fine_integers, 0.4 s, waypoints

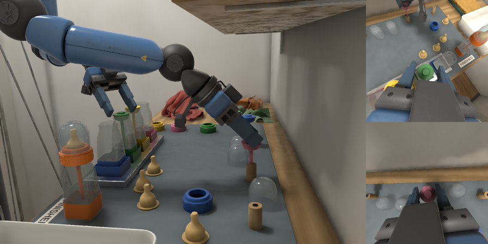R 727 -121 113, 69 10 -72, 14 -99 0, 42. L 407 -43 162, 54 -43 -72, -62 -78 -1, 56. Base. Camera 700 -765 306, -18 95 -24, 98 17 -5
72741,-12075,11307,-28582,-2007,-11528,4180,40685,-4326,16190,25557,-8986,10315,5592,0,0,0

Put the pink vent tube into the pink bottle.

72569,-11899,16927,-28588,-2009,-11505,3980,40367,-3504,18187,25539,-8818,10365,5592,8,-8,-4
